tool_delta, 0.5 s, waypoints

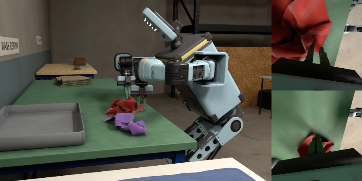R -43 296 1519, 8 95 -30, 97 0 26, 3. L 31 324 1369, -2 100 0, 100 2 6, 19. Base. Camera 339, 0 17 99, 100 -1 0

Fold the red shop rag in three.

R500500500500500500498 L500493503499500501489 B500500500
